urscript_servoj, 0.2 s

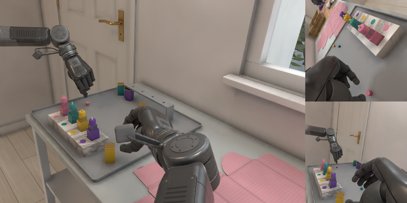R joints 57 78 -54 114 148 -38 -40, 431 -184 159, -9 71 -70, 66 57 50, 36, tips 15 21 124, 21 72 125, 4 72 125, -12 73 122, -28 75 109. L joints 91 55 -84 80 119 -67 -86, 564 262 62, 26 -3 -97, 14 99 1, 11, tips 15 -28 125, 16 -65 125, 6 -44 74, -10 -40 66, -22 -39 60. Torso joints 184. Base. Camera 149 -551 472, 62 65 -44, 74 -68 5
servoj([0.9946, 1.3587, -0.9377, 1.9961, 2.5753, -0.6682, -0.7064]) # right
rq_move(158) # right
set_thumb([0.015, 0.021, 0.124]) # right
set_index([0.021, 0.072, 0.125]) # right
set_middle([0.004, 0.072, 0.125]) # right
set_ring([-0.012, 0.073, 0.122]) # right
set_little([-0.028, 0.075, 0.109]) # right
servoj([1.5801, 0.9581, -1.4623, 1.3979, 2.0780, -1.1616, -1.4975]) # left
rq_move(225) # left
set_thumb([0.015, -0.028, 0.125]) # left
set_index([0.016, -0.065, 0.125]) # left
set_middle([0.006, -0.044, 0.074]) # left
set_ring([-0.010, -0.040, 0.066]) # left
set_little([-0.022, -0.039, 0.060]) # left
set_torso([0.184])
set_base([0.000, 0.000, 0.0000])

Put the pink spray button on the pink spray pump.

set_thumb([0.015, 0.021, 0.125]) # right
set_index([0.021, 0.072, 0.126]) # right
set_little([-0.027, 0.075, 0.109]) # right
servoj([1.5608, 0.9477, -1.4627, 1.3815, 2.0755, -1.1496, -1.5137]) # left
set_thumb([0.016, -0.028, 0.124]) # left
set_index([0.015, -0.066, 0.125]) # left
set_middle([0.006, -0.043, 0.074]) # left
set_little([-0.021, -0.039, 0.060]) # left
set_base([0.000, 0.000, -0.0002])
